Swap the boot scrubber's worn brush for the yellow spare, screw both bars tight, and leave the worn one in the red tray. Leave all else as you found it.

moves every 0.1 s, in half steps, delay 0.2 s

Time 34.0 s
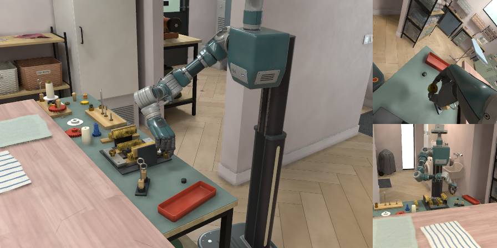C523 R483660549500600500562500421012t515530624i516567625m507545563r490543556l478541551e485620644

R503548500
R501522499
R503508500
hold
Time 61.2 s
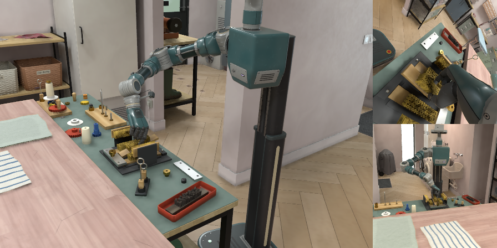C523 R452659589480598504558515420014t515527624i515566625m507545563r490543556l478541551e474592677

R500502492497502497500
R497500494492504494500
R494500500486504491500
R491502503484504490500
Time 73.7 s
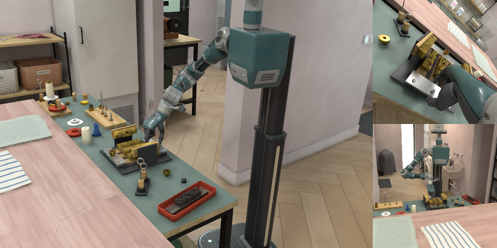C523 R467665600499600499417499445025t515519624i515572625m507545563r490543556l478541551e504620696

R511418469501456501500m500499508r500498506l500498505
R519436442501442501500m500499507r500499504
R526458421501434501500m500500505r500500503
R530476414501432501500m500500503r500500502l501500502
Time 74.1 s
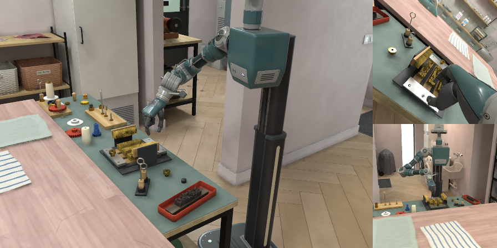C523 R469649596499600499432498427024t515520624i515574625m507543569r490540561l478539555e495613694

R532488410501432501500m500501502r500500502
R532494407500432503500r500500502l501500502
R532500407499432501500r500500502
R532508410500432500500r500500502l500500502
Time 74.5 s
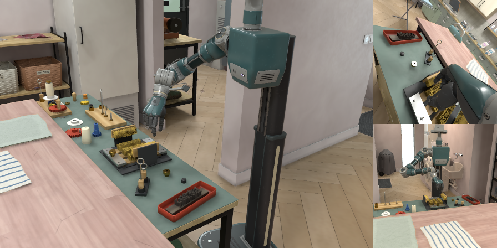C523 R474645578499600500474500403024t515520624i515574625m507543573r490540563l479539558e486612679

R530520414501432501500
R529532418501434501500
R526554429500436500500
R520570444499438501500
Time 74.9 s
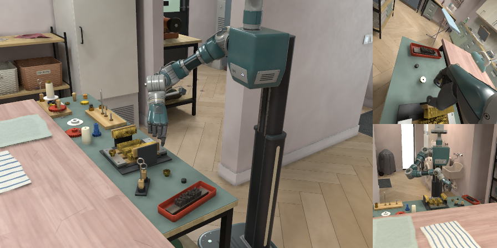C523 R480649558500600500528500404025t515520624i515574625m507544574r490540566l479539560e480612659

R513574465499452501500
R507562484499470501500
R504538496499486501500
hold
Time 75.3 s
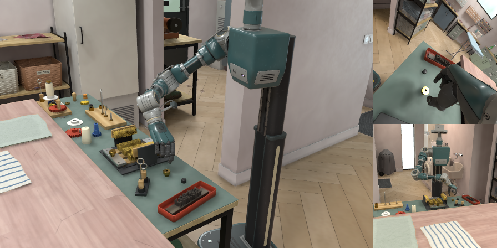C523 R483661550500600500558500418025t515520624i515574625m507544574r490541566l478539560e481614646

hold
hold
R501510499t500505500i500496500
R503520497
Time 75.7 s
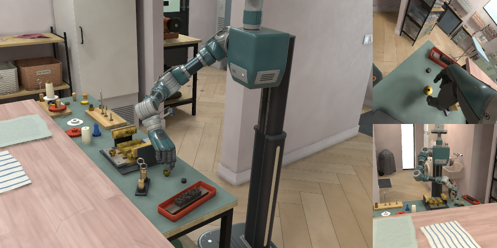C523 R483664549500600499561500421025t515520624i515574625m507544574r490540566l478539560e482615646

R504526499
R503522497t500504500i500497500
R503520497501500501500i500497500
R503516497t500503500i500497500
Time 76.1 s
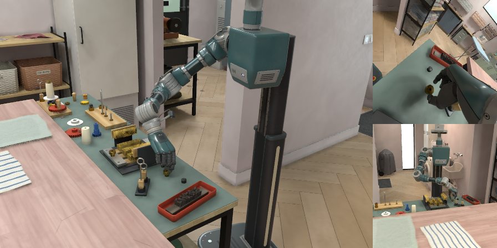C523 R483669549500600500561500421018t515524624i515571625m507544574r490540566l478539560e483617645

R504510499t500504500i500497500
Rt500499500i500497500
R503500500i500497500
Rt500504499
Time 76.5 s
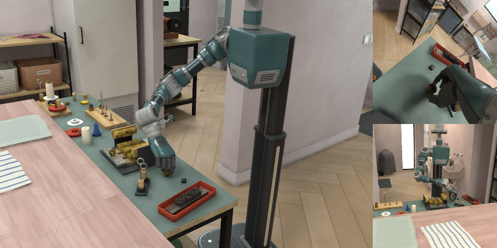C523 R483671549500600500561500421014t515527624i515568625m507544574r490540566l478539560e484617645

Rt501510498i501493498m500500498r500500498l500500498
Rt501515496i502488496m500500497r500500497l501500497
R503502500m500500497
Ri502488497m500500497r500500497l501501497
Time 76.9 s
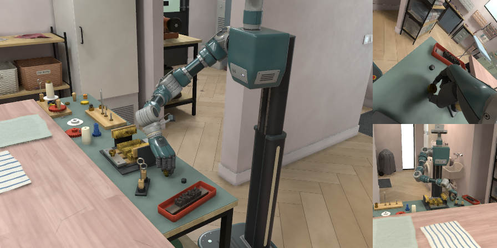C523 R483671549500600500561500421012t515528624i516566625m507544572r490540563l479539558e484617645

Rt501513497m500500497r500500497
Rm500500497l500500498
Rm500500497r500500497l500500498
R501496499
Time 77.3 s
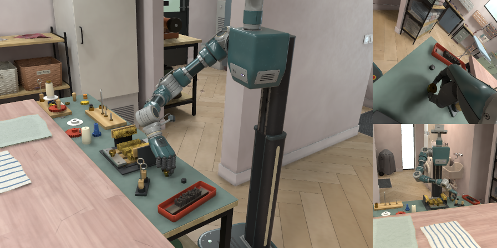C523 R483672549500600500561500421011t515529624i516566625m507544568r490540561l479540555e484617645

R501476501499498499500m500500497r500501497l500501498
R501448504497496500500
R499416513499492501500i501487496m500500497l500501498
R496398521499486501500m500501498r499501499e467456515
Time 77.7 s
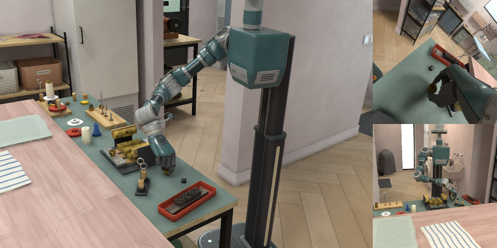C523 R483667550500600499562499422011t515529624i516566625m507544565r490541558l479541553e483616646

R491400540500480500500e466452522
R486414559501476501500
R478440580503470500500r500501499l500501499
R474464596503466500500
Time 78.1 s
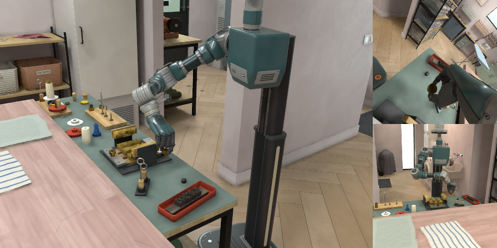C523 R481647557499600498571499430012t515529624i515566625m507545563r490542557l478541551e476607651

R471488604501466499500
R470504606501466501500
R471520604503466500500
R474532599503464500500
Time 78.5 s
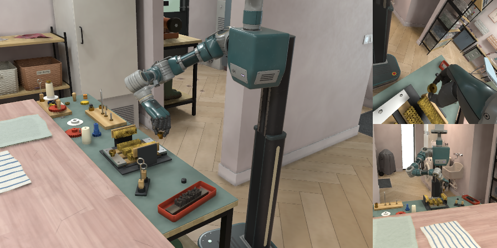C523 R475643579499600499586500449012t515529624i515566625m507545563r490543556l478542551e475603664

R478552589503466500500
R481564575503470500500e510500533
R488560548503482500500
R494544523500490500500
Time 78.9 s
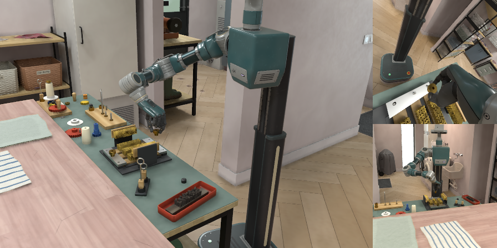C523 R470652598500600500596500471012t515529624i515566625m507545563r490543556l478542551e478603674

R501524507
R503508500
hold
hold
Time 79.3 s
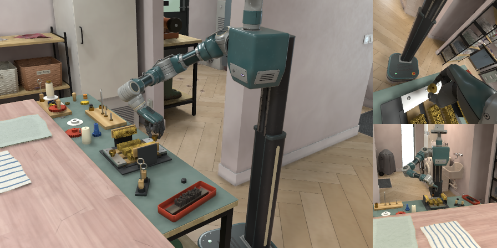C523 R469658601500600499597500475012t515529624i515566625m507545563r490543556l478542551e479604675

hold
R504500499501500501500
hold
R504504499
R504508499
R504510499
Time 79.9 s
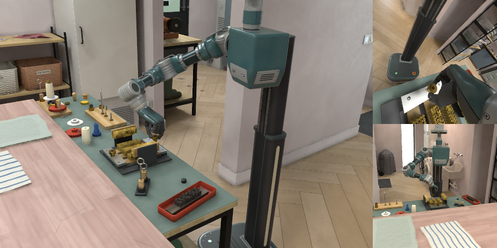C523 R469659601500600500597500475012t515529624i515566625m507545563r490543556l478542551e479605674

R503510500
R501510499
R501508499
R504504499
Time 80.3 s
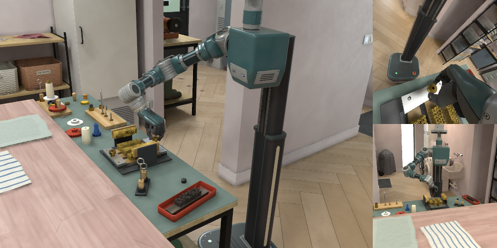C523 R469661601500600500597500475012t515529624i515566625m507545563r490543556l478542551e479606674

hold
hold
R503498500500546500500
R503498500500590500500
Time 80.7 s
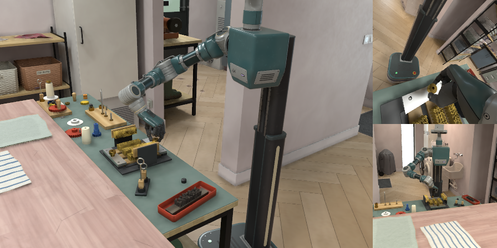C523 R469662601500600500597500475012t515529624i515566625m507545563r490543556l478542551e479606674

R504498501499610499500
R503498500499604499500
R504498499499568499500e527492552
R503498497499528499500
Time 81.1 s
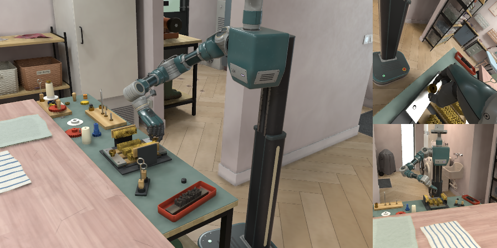C523 R469662601500600501566501425012t514529624i515566625m507545563r490543556l478542551e487607690

Rt504514496i502488497
hold
Rt503511497i501491498
R503496503t500504499i500497499
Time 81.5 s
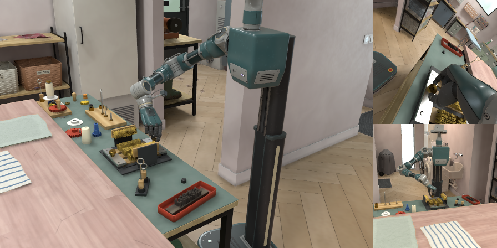C523 R469662601501600500549500413012t514528624i516565625m507545563r490543556l478542551e488606692

R500496506499500501500t499500500i500501500
R497496508t499499500i500501500
R493496510501500501500t500497500i500501500
R482496507
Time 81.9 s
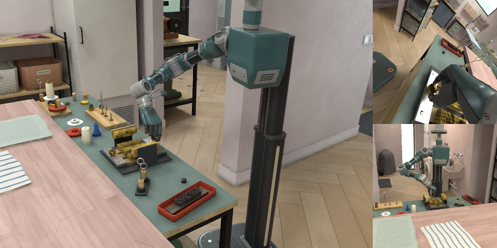C523 R469662602500600499549499413014t513528624i515569625m507545563r490543556l478542551e489606693

R469498503
R466498514i501494499
R476500530i501492498
R500500540i501492498
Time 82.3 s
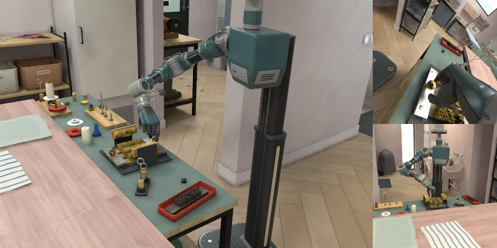C523 R465661602500600500549500413019t514525624i514574626m507545563r490543556l478542551e488605692

R522502540i502493498
R542500529i501496499
R548500509t500499500i501500500m500500501
R541500482t501498500i500503501m500499505r500498503l500499501
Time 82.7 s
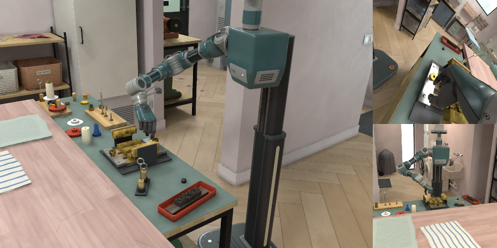C523 R465661610500600500549500413015t514525624i516565623m507545563r490543556l478542551e491603699

R530502462i499504502m500500506r500498506l501498505
R502500459m500500506r500499505l500498504
R478498466i499502501m500500506r500500503l501498506
R463498480m500499504r500500502
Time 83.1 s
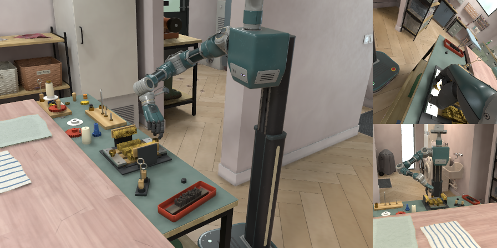C523 R472662606500600500549500413018t514524624i515568625m507544568r490541560l478540554e491605697

R459500493r500500502l501500503
R465500515r500500502
R474500531i501494499r500500502l500500501
R497498540i501493499
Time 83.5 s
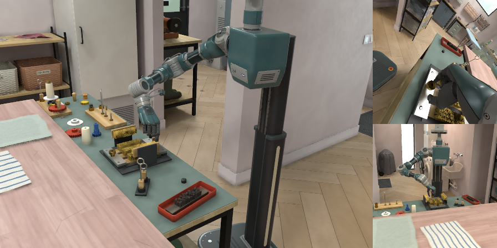C523 R464662603500600500549500413020t514523624i514574626m507544573r490541563l479539558e488606692

R521500541
R544500530i501495499m499500501
R554500512
R545500483i500502500e501498504
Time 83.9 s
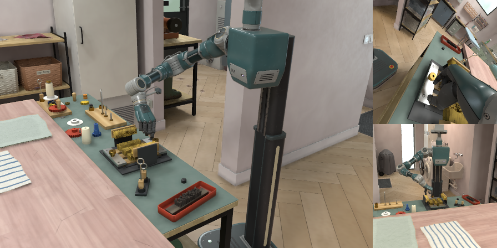C523 R466661611500600500549500413017t514523624i515566625m507543573r490541565l478539559e491603699

R527500462i500503501r500500501
R497500458i500503501
R478500466
R463498480
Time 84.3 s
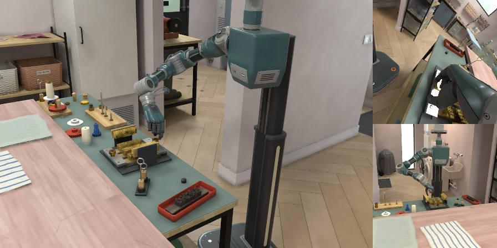C523 R472662606500600500549500413018t514523624i515568625m506543574r490541565l478539559e490605696

R460498494
R465500515i499496499
R476500532i499495499
R498500541i500493499
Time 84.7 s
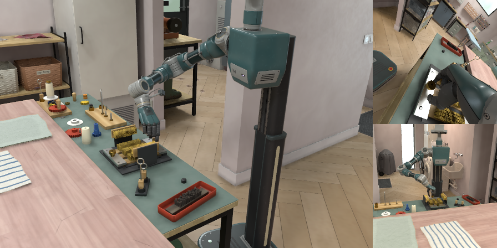C523 R465662602500600500549500413020t514523624i515574626m506543574r490541565l478539559e488605692

R520500540i501493499
R544500530i501494499
R556500514
R548500486
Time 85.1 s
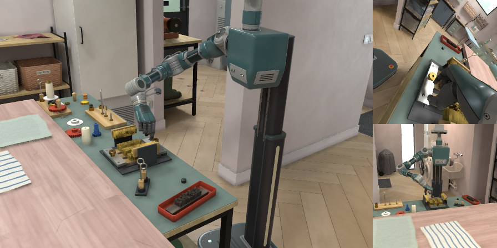C523 R464662610500600500549500413017t514523624i515566625m506543573r490541565l478539559e491603699

R528502463i500503500m500500501
R499500456i500503501
R475500466l501500501
R463500480
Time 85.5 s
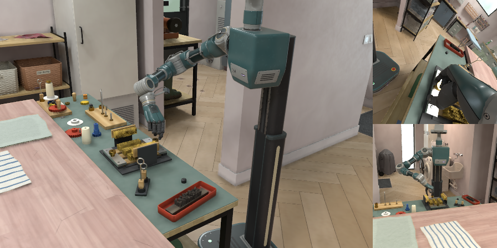C523 R472662606500600500549500413017t514523624i515568625m506543574r490541565l478539559e491605696

R460500494
R466500514
R476498532i500495499
R496498541i500494499
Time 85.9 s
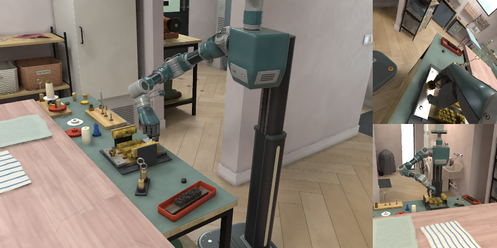C523 R464662603500600500549500413020t514523624i515574626m506543574r490541566l479539560e488606692

R520500543i501492499
R544500530i501494499
R558500513e515488527
R548500483i500501500
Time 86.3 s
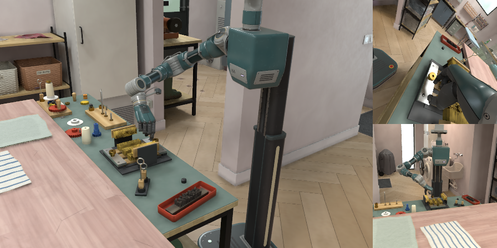C523 R465662610500600500549500413016t514523624i515566625m506543574r490541566l479539560e491604699

R530500462i500503500
R505502451
R485504453
R485504470
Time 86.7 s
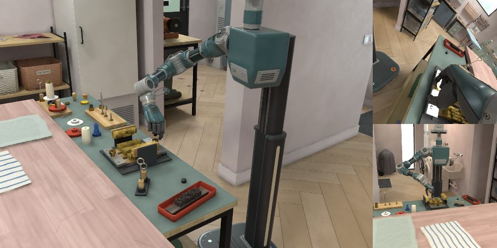C523 R472662605500600500549500413018t514523624i515568625m506543574r490541566l479539560e491605696

hold
R503498500
hold
R501498501
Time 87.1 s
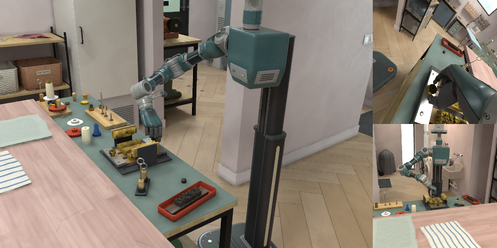C523 R469663601500600500549501413018t514523624i515569625m506543574r490541566l479539560e489607692

R497498506
R493496513
R482496510i500501500
R469498505i500498500
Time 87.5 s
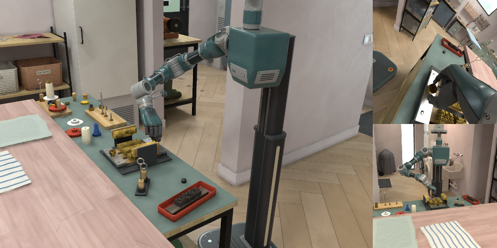C523 R469662602500600500549500413019t514523624i515571625m506543574r490541566l479539560e489606693

R462500513i500495500
R464500527i500493500
R491500537i501492500
R524498538i501493499
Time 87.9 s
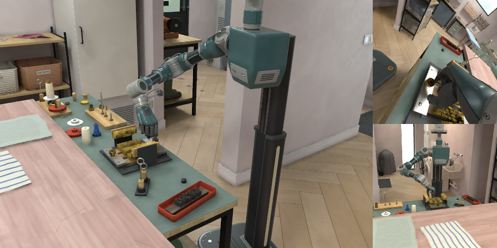C523 R462662605500600500549500413020t514523624i515573626m506543574r490541566l479539560e488605693

R544498524i500499500
R551500506
R545500483i500503500
R536500468i499504500
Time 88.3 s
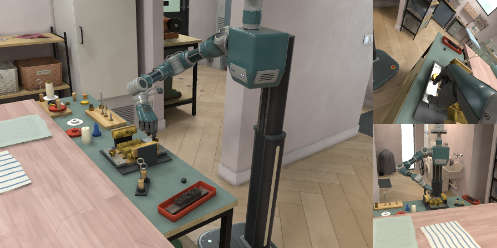C523 R467662611500600500549500413017t514523624i516566625m506543574r490541566l479539560e492604699

R504500462
R476500467
R462498479
R458498491i500497500
